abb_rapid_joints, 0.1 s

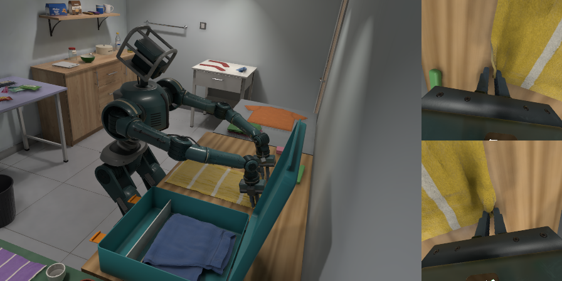R joints 85 11 -104 43 -90 62 -55, 671 -125 803, 27 4 -96, 96 -1 27, 11. L joints 81 12 -92 45 -101 67 -55, 668 119 801, 27 -4 -96, -96 0 -27, 13. Torso joints 324. Base. Camera 797 -1244 1646, -28 85 -45, 93 35 9
T_ROB_R: MoveAbsJ [85.3,11.2,-103.7,43.4,-89.7,62.4,-55.5], vmax, fine, tool0;
T_ROB_R: g_MoveTo 11.0;
T_ROB_L: MoveAbsJ [81.0,11.7,-92.4,44.6,-100.7,66.6,-55.0], vmax, fine, tool0;
T_ROB_L: g_MoveTo 13.3;
Set_torso [324.3];
Set_base [0.0,0.0,0.0];

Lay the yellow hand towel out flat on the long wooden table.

T_ROB_R: MoveAbsJ [85.3,10.6,-103.7,42.1,-89.9,62.1,-56.0], vmax, fine, tool0;
T_ROB_R: g_MoveTo 19.0;
T_ROB_L: MoveAbsJ [81.1,11.3,-92.3,43.7,-100.9,66.1,-55.4], vmax, fine, tool0;
T_ROB_L: g_MoveTo 19.0;
